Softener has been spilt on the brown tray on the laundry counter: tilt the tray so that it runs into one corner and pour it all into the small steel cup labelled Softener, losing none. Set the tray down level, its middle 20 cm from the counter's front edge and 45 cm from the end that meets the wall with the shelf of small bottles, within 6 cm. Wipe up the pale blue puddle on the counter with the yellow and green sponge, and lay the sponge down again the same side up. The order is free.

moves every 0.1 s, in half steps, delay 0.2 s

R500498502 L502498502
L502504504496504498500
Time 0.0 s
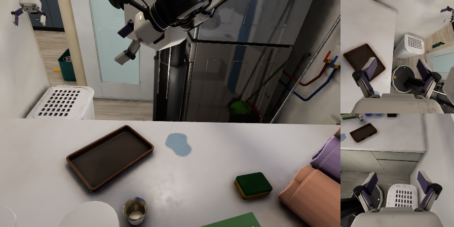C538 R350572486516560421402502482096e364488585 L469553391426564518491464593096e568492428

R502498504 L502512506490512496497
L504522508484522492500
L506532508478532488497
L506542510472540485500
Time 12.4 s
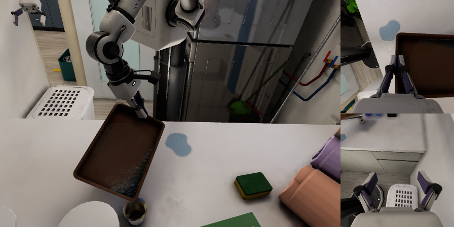C538 R350572486516560422402502482096e364488586 L487595373538592510472522406003e504495416

L506488496504500506500
L506490496504500506500
L506488496504498506500
L508488498502498506500
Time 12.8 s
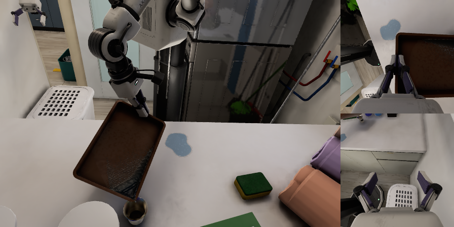C538 R350572486516560421402502482096e364488586 L488593371534593514471525407003e507495415

L508488496502500506500
L508486496504500506500
L508484494506500508500
L510484492506500510500
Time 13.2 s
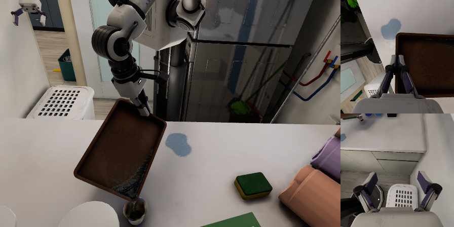C538 R350572486516560422402502482096e364488586 L489590370530594517471527408003e511495415

L512484492508500510500
L514482492508498510500
L516484490508498512500
L516484490508500512500
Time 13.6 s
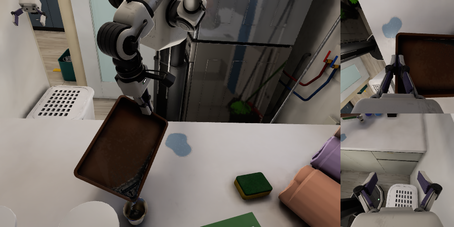C538 R350572486516560422402502482096e364488586 L491587368524594524469530410003e516496413

L516484490506500512500
L514484490506498512500
L514486490508498512500
L516488490508498514500
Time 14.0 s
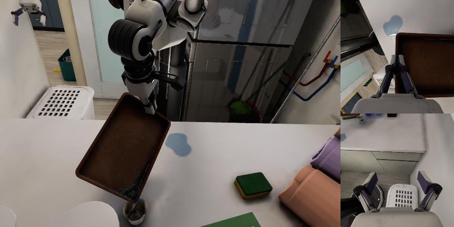C538 R350572486516560422402502482096e364488586 L494585366515594530467533412003e521498411

L516488490508498514500
L516488490506498514500
L518488490508500514500
L520488490510498516500
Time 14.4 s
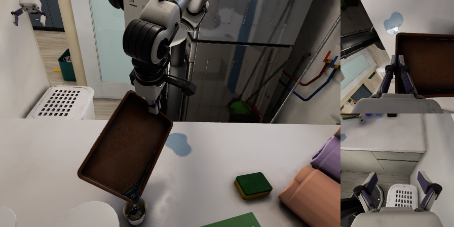C538 R350572486516560422402502482096e364488586 L497583363506593536464535414003e526501409

L522488488510498518500
L524490488510498518500
L524492488510498520500
L524494490510496520500
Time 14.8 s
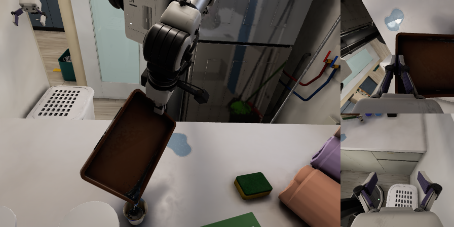C538 R350572486516560422402502482096e364488586 L501581360494590543461538416003e531505407

L524496490508496520500
L524496492508496520500
L522498494510496520500
L522500494510496522500
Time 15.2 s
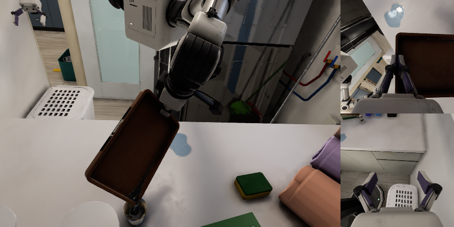C538 R350572486516560422402502482096e364488586 L506580358481585549457538418003e536511404

L522502494508496522500
L522502496508496520500
L518502498506496516500
L514502500504498514500
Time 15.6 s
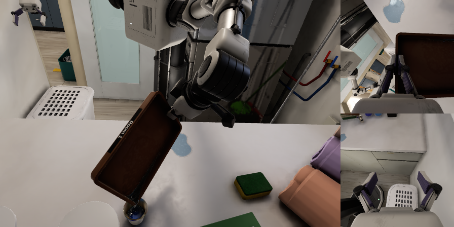C538 R350572486516560422402502482096e364488586 L510581356467577554454537420003e540518402

L506500502502498508500
L502498504
hold
L500498504500500502500
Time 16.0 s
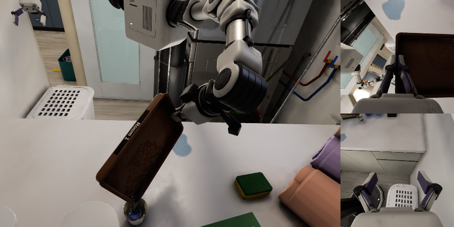C538 R350572486516560422402502482096e364488585 L512582355462574556453536420003e541521401

hold
hold
hold
hold
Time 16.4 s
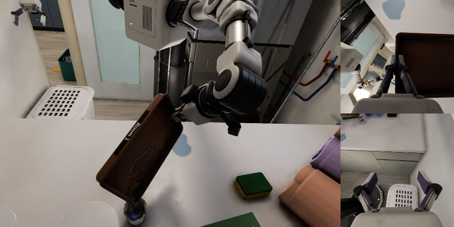C538 R350572486516560422402502482096e364488585 L512582355461573556453537420003e541521401

hold
L498494508
L496494508
hold
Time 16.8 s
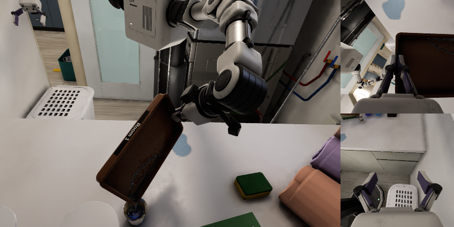C538 R350572486516560422402502482096e364488585 L512582356461573556453537420003e541521401

hold
hold
hold
hold
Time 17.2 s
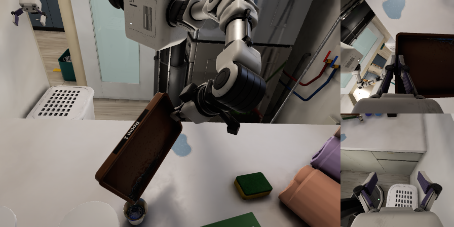C538 R350572486516560422402502482096e364488585 L511581356461573556453537420003e541521401

hold
hold
hold
hold
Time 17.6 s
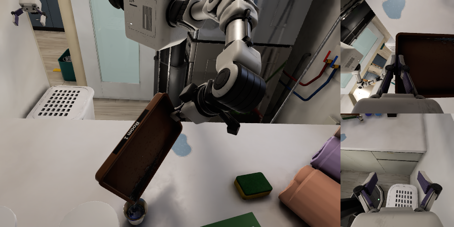C538 R350572486516560422402502482096e364488585 L511581356461573556453537420003e541521401

hold
hold
hold
hold
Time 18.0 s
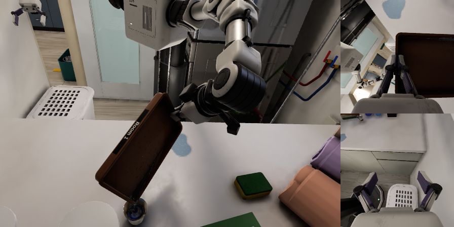C538 R350572486516560422402502482096e364488585 L511581356461573556453537420003e541521401

hold
hold
hold
hold
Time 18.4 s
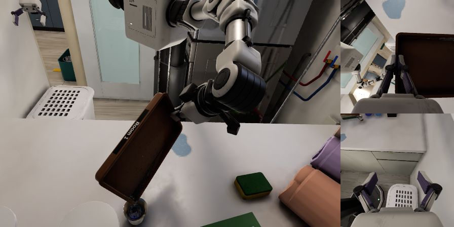C538 R350572486516560422402502482096e364488585 L511581356461573556453537420003e541521401

hold
hold
hold
hold
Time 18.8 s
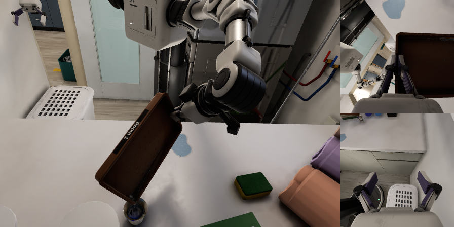C538 R350572486516560422402502482096e364488585 L511581356461573556453537420003e541521401

hold
hold
hold
hold
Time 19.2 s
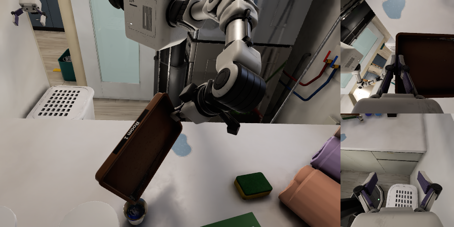C538 R350572486516560422402502482096e364488585 L511581356461573556453537420003e541521401

hold
hold
hold
hold
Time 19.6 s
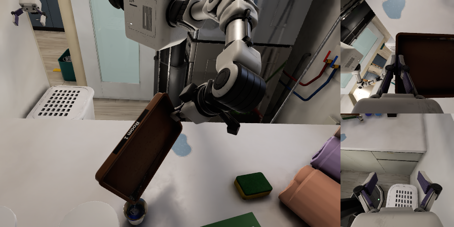C538 R350572486516560422402502482096e364488585 L511581356461573556453537420003e541521401

hold
hold
hold
hold
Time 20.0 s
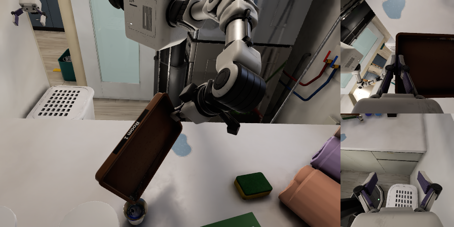C538 R350572486516560422402502482096e364488585 L511581356461573556453537420003e541521401

hold
hold
hold
hold
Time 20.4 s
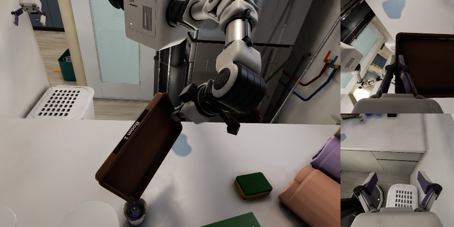C538 R350572486516560422402502482096e364488585 L511581356461573556453537420003e541521401

hold
hold
hold
hold
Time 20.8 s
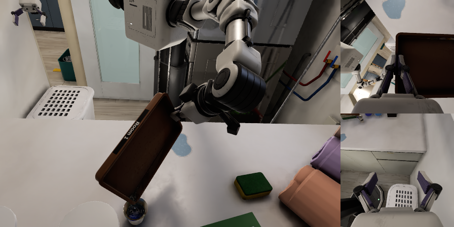C538 R350572486516560422402502482096e364488585 L511581356461573556453537420003e541521401

hold
hold
hold
hold
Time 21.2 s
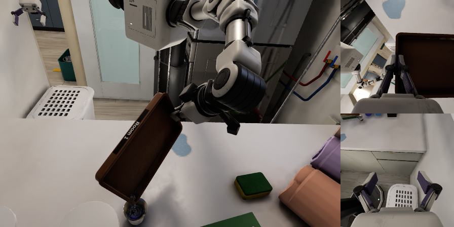C538 R350572486516560422402502482096e364488585 L511581356461573556453537420003e541521401

hold
hold
hold
hold
